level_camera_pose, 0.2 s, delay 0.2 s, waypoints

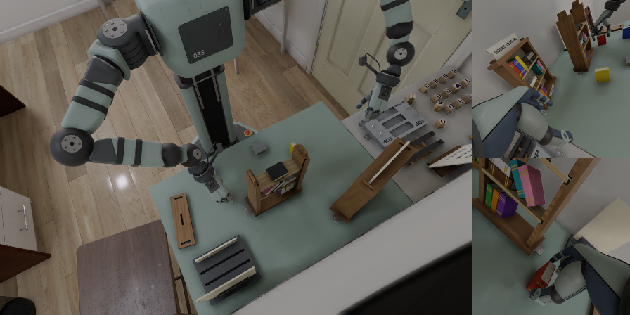R -106 845 300, 18 98 10, 49 0 -87, 38, tips 13 5 104, 13 74 105, 5 37 62, -8 34 55. L 341 749 525, -30 95 3, 13 1 99, 38, tips 12 -4 105, 12 -73 105, 6 -36 62, -8 -34 55. Base. Camera 891, -8 89 46, 100 9 0
R474711325518598510549500413038t500500500i500500500m500500500r500500500 L585687381470595503513501599038t500500500i500500500m500500500r500500500 B500500500

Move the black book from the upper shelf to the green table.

R474710325518598509548499412038i499501500r500500499 L585686381469595504512500599038r500500499 B500499500
